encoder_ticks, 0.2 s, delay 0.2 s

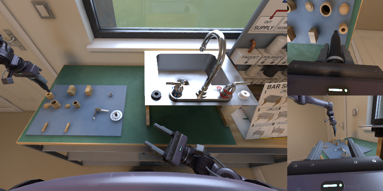R joints -32 59 -35 129 6 34 20, 290 -32 184, 46 87 19, 88 -47 0, 66. L joints 98 56 -110 47 -71 14 -99, 589 556 160, 22 0 -98, 4 100 1, 32. Torso joints 764. Base. Head 0 53. Camera 129 2 646, 60 0 -80, 0 -100 0
1686,2722,1653,3520,2119,2430,2276,66,3167,2690,800,2583,1243,2206,925,32,764,0,0,2048,2048,2651

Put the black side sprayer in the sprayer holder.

1687,2722,1653,3520,2119,2429,2277,66,3218,2774,860,2872,1183,2115,1037,1,764,0,0,2048,2049,2650
